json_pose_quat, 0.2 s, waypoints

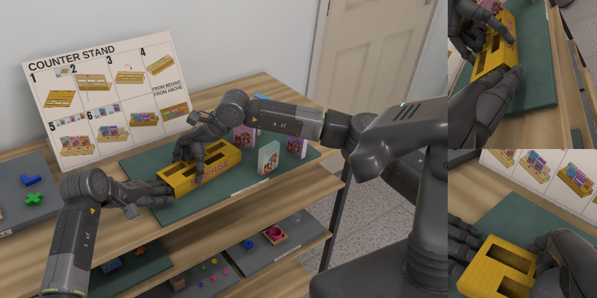R 636 158 38, -26 30 -92, 92 37 -14, 50, tips 15 2 125, 15 89 126, 6 45 63, -10 43 56, -22 41 51. L 559 292 -8, 4 -6 -100, -52 85 -7, 31, tips 55 -104 75, 27 -143 97, 4 -155 99, -18 -145 97, -39 -121 88. Base. Camera -110 377 697, 73 -32 -60, -40 -92 0
{"right": {"position": [0.636, 0.158, 0.038], "rotation": [0.195, -0.561, -0.803, -0.050], "gripper": 0.050, "thumb": [0.015, 0.002, 0.125], "index": [0.015, 0.089, 0.126], "middle": [0.006, 0.045, 0.063], "ring": [-0.010, 0.043, 0.056], "little": [-0.022, 0.041, 0.051]}, "left": {"position": [0.559, 0.292, -0.008], "rotation": [0.010, -0.273, 0.961, -0.035], "gripper": 0.031, "thumb": [0.055, -0.104, 0.075], "index": [0.027, -0.143, 0.097], "middle": [0.004, -0.155, 0.099], "ring": [-0.018, -0.145, 0.097], "little": [-0.039, -0.121, 0.088]}, "base": [0.000, 0.000, 0.000]}

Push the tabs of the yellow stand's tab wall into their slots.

{"right": {"position": [0.636, 0.160, 0.037], "rotation": [0.196, -0.560, -0.803, -0.050], "gripper": 0.035, "thumb": [0.016, 0.014, 0.126], "index": [0.016, 0.079, 0.126], "ring": [-0.010, 0.043, 0.055], "little": [-0.021, 0.041, 0.052]}, "left": {"position": [0.556, 0.293, -0.021], "rotation": [0.010, -0.271, 0.962, -0.041], "gripper": 0.030, "index": [0.026, -0.143, 0.097], "middle": [0.004, -0.154, 0.101], "ring": [-0.017, -0.144, 0.098], "little": [-0.040, -0.123, 0.085]}}
